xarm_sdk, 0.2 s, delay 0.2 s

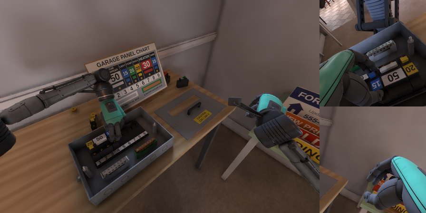R 470 -361 183, 53 -17 -83, 57 -66 50, 20, tips 15 29 124, 24 64 125, 6 65 126, -10 40 66, -21 39 60. L 470 166 78, -14 17 -98, 80 60 -1, 38, tips 15 -19 124, 23 -72 125, 6 -72 125, -10 -43 56, -22 -41 51. Base. Camera 130 -5 533, 73 -5 -68, -6 -100 1
right.set_servo_cartesian([470.3, -360.7, 183.0, 149.1, -14.6, 49.2])
right.set_gripper_position(180)
right.move_thumb(14.7, 29.1, 124.3)
right.move_index(23.6, 64.1, 125.1)
right.move_middle(6.0, 64.6, 125.7)
right.move_ring(-9.6, 40.3, 65.8)
right.move_little(-21.4, 39.5, 59.5)
left.set_servo_cartesian([469.6, 166.1, 77.8, -179.1, -12.6, 127.0])
left.set_gripper_position(337)
left.move_thumb(15.4, -19.0, 124.2)
left.move_index(23.5, -72.0, 125.5)
left.move_middle(5.9, -72.1, 125.3)
left.move_ring(-9.8, -43.0, 56.2)
left.move_little(-21.6, -41.4, 51.0)
base.move(0.0, 0.0, 0.0)

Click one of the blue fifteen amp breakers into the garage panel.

right.set_servo_cartesian([470.2, -360.7, 183.0, 149.1, -14.6, 49.2])
right.set_gripper_position(178)
right.move_thumb(14.6, 28.9, 124.3)
right.move_index(23.9, 64.0, 125.1)
right.move_ring(-9.6, 40.4, 65.7)
right.move_little(-20.8, 39.5, 58.9)
left.set_servo_cartesian([469.6, 166.0, 56.0, -179.2, -12.6, 127.1])
left.set_gripper_position(203)
left.move_thumb(18.3, -54.4, 112.0)
left.move_index(22.3, -53.4, 120.1)
left.move_middle(5.9, -54.4, 118.7)
left.move_ring(-10.1, -42.4, 55.8)
left.move_little(-21.3, -41.4, 50.9)
base.move(0.0, 0.1, 0.0)
